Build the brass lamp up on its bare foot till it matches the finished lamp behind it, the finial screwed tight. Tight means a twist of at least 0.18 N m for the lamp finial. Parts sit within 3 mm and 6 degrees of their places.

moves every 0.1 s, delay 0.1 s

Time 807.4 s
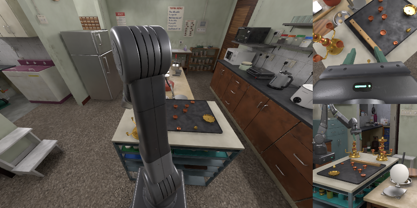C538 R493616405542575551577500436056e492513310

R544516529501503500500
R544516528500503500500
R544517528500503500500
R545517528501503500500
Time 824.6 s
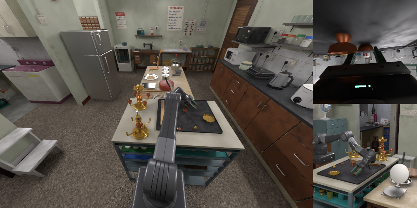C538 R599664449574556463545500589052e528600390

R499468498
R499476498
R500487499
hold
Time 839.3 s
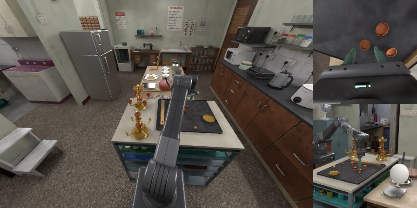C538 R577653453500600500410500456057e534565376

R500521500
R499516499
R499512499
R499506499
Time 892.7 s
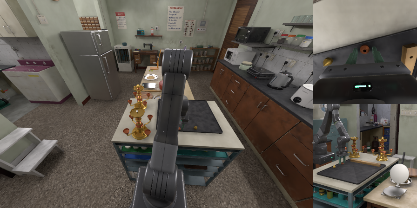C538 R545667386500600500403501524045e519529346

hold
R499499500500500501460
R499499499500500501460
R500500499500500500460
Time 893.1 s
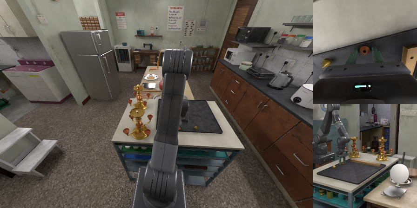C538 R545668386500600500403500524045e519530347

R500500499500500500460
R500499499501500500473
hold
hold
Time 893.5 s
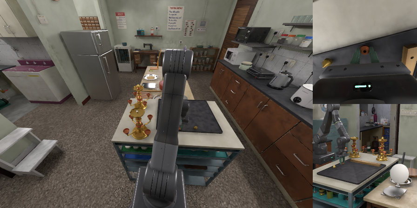C538 R545668386500600500403500524027e519530347

hold
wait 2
R499482499
R498464499
R495452498
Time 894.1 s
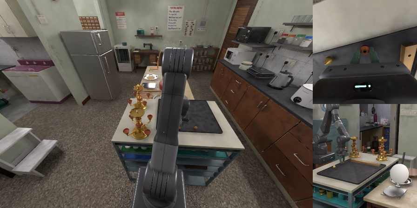C538 R545663386500600501403500524027e518528344

R489449498
R478451497499500500500
R468457496
R461462496
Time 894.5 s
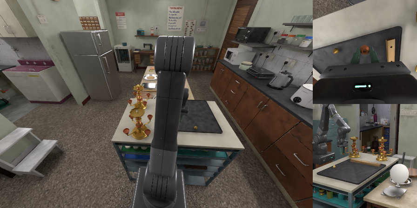C538 R538642386500600500403500525027e512518328

R459464495
R457465495
R456467495
R455469495
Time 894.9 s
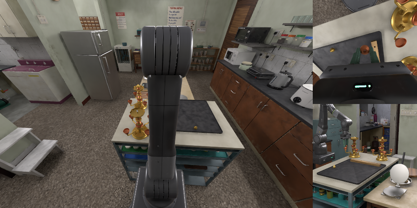C538 R520626384501600500403500524027e505513313

R454470495
R453471495
R452473495
R451476495
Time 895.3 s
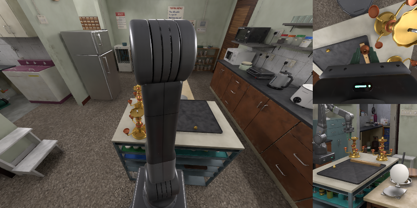C538 R500613382501600500403501525027e501511301

R451477495
R451478495
R452480495
R461484497
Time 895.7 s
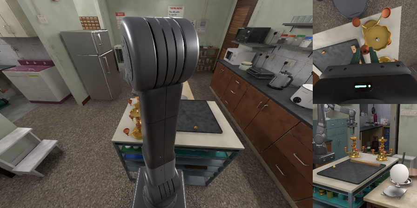C538 R479603380501600500403500524027e500510297

R473489498
R487495499
hold
hold
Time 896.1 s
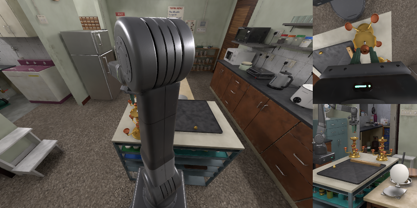C538 R470599379500600500403500524027e499510297

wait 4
R501500500
hold
hold
hold
R501511499
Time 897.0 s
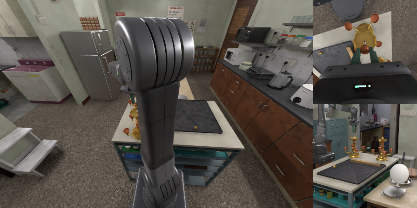C538 R470600379500600500403500525027e499511297

R500522499
R500524499
R500520499
R500514499
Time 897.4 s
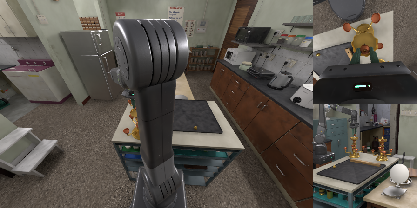C538 R470608379500600500403500524027e497511299

R500511500
R501512500
R501514500
R501512499
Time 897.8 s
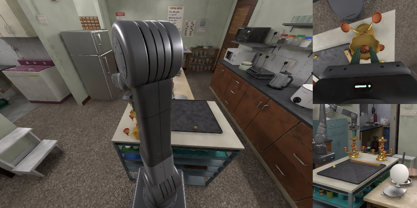C538 R470614379500600500403500524027e496511302

R501509499
hold
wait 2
R500502500500500500514
hold
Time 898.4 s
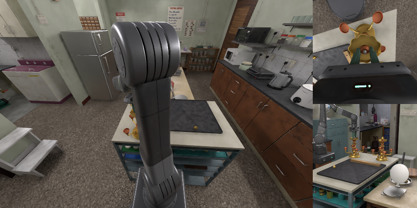C538 R470617379500600500403500524027e495512303

hold
hold
R502491499500501500500
R505475499500503500500
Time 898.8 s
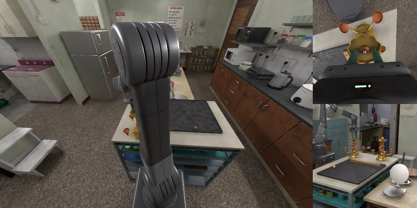C538 R470618379500600500403500524041e495512303

R515473500500511500500
R530487502500523500500
R541503503500531500500
R544513503500533500500
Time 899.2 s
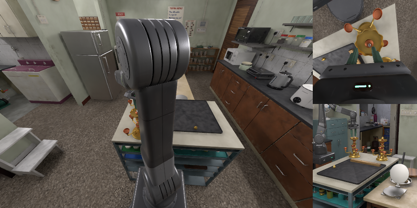C538 R476609380500600500409500542041e498511299

R544518503500534499500
R544520503500534499500
R543520503500534500500
R544519502500534500500
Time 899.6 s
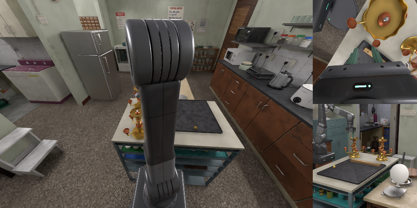C538 R495616381500600500441500581041e500511301

R544519503500534499500
R544520503501534499500
R544520503501534499500
R544519503500534499500
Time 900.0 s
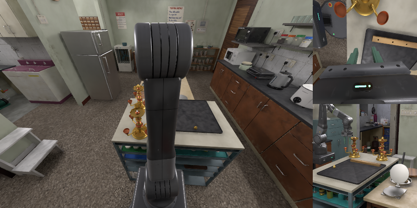C538 R514625382499600500489500599041e503512308

R543519503500534499500
R543519503500534499500
R544519503500534499500
R544520503500533499500
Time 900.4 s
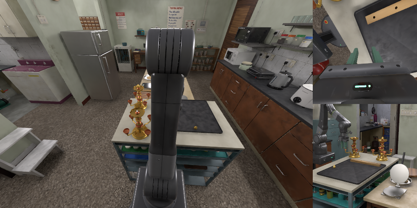C538 R533633383500600500539500592041e508515318

R543520503501533499500
R543519503501534499500
R543519502500534500500
R543519503500534500500
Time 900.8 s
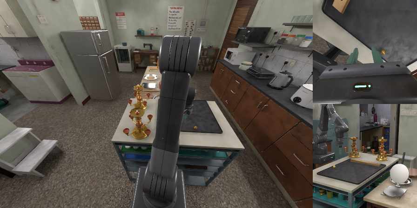C538 R552642384500600500579500561041e517519328

R543519503500534499500
R542518502500533499500
R536516502500528499500
R526511501500520499500
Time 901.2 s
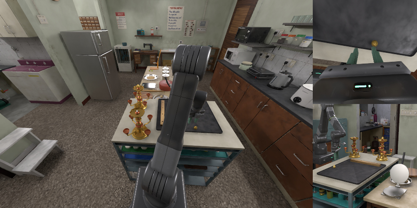C538 R571651386499600500599501514041e529526337

R515506500501512499500
R505502499
R500500499500501500500
hold
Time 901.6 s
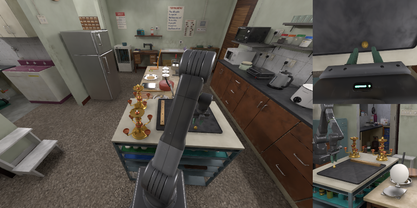C538 R579654386500600500600500493041e534529340

R499499500
hold
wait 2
R498498499
hold
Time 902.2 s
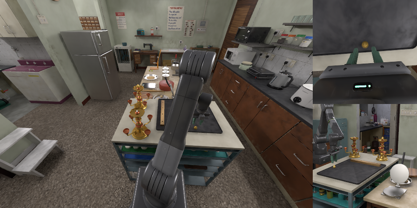C538 R579654386500600500600500493041e534529340

R498499498
hold
R499499499
hold
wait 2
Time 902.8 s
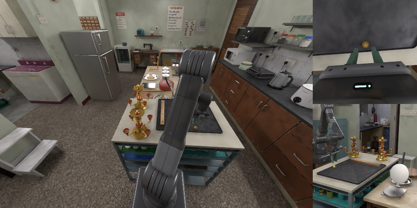C538 R578654386500600500600500493041e534529340

hold
R500511498
R500523498
R500526498
R500521499
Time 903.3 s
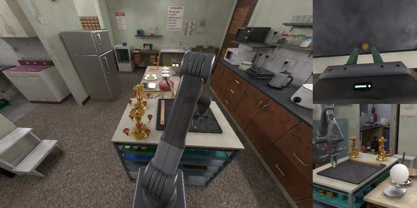C538 R578660386500600500600500493041e535531342

R499516499
R499513499
R499507499
hold
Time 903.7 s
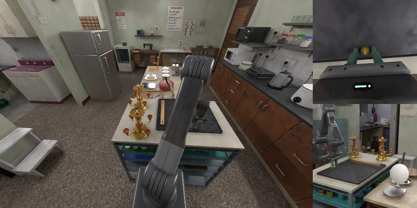C538 R578668386499600500600501493041e538535347

hold
R499499499500500499460
hold
hold
hold
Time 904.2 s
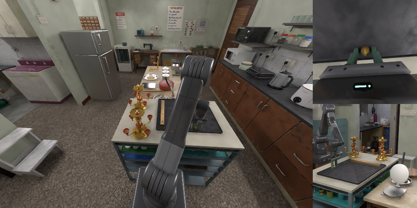C538 R578668386500600500600500493030e538535347

hold
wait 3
R500481499
R499463499500499500500
R493453498500491500500
